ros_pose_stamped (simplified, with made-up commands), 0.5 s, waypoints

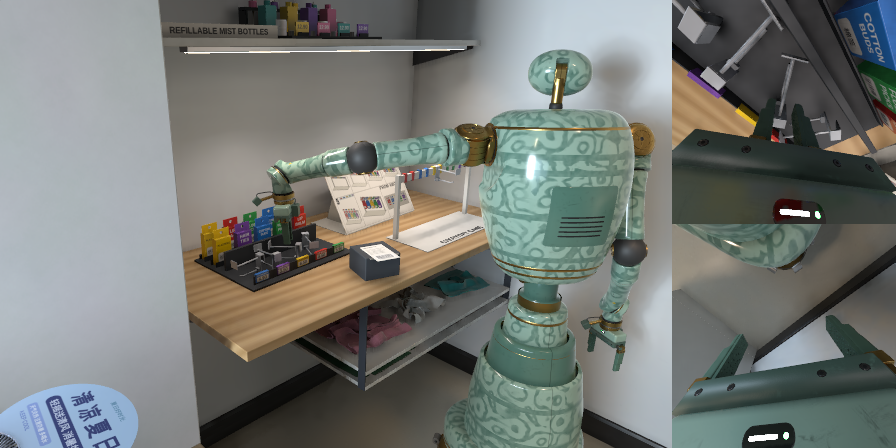R 87 -311 468, 0 0 -100, 98 18 0, 110. L 191 764 898, -1 -8 -100, 97 -22 0, 24. Base. Camera -1395 764 1500, 94 -9 -33, -9 -100 1
right_pose: {position: {x: 0.0872, y: -0.3111, z: 0.4675}, orientation: {x: -0.640, y: -0.768, z: -0.001, w: 0.001}}
right_gripper: {position: 0.1100}
left_pose: {position: {x: 0.1907, y: 0.7638, z: 0.8978}, orientation: {x: 0.781, y: 0.623, z: -0.030, w: 0.026}}
left_gripper: {position: 0.0240}
base: {forward: 0.0000, left: 0.0000, turn_left: 0.000}

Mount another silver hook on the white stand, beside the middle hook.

right_pose: {position: {x: 0.0873, y: -0.3111, z: 0.4674}, orientation: {x: -0.640, y: -0.768, z: -0.001, w: 0.001}}
left_pose: {position: {x: 0.1906, y: 0.7650, z: 0.8743}, orientation: {x: 0.782, y: 0.622, z: -0.029, w: 0.025}}
